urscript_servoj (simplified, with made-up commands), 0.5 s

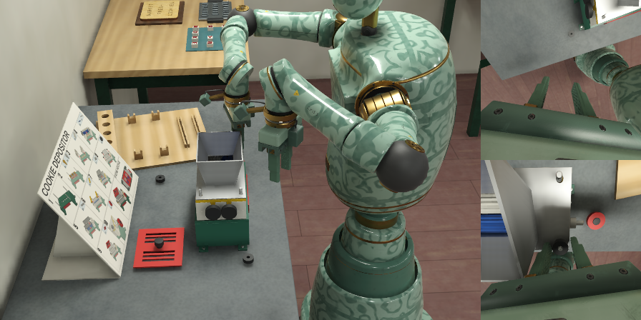R joints 99 19 -94 110 -122 104 46, 398 -30 166, 1 0 -100, 22 -98 0, 36. L joints 169 78 -134 130 163 -129 65, 312 348 327, -1 1 -100, -52 -85 0, 42. Torso joints 326. Base. Camera 411 1494 1125, -1 -83 -56, -100 3 -2
right: servoj([1.7352, 0.3371, -1.6455, 1.9217, -2.1361, 1.8113, 0.7961])
right: rq_move(171)
left: servoj([2.9470, 1.3596, -2.3366, 2.2695, 2.8494, -2.2526, 1.1295])
left: rq_move(157)
set_torso([0.326])
set_base([0.000, 0.000, 0.0000])

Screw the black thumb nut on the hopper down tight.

right: servoj([1.8465, 0.3203, -1.7638, 1.9194, -1.9956, 1.6625, -0.2262])
left: servoj([2.9480, 1.3599, -2.3365, 2.2693, 2.8499, -2.2536, 1.1300])
set_base([0.000, 0.000, -0.0002])
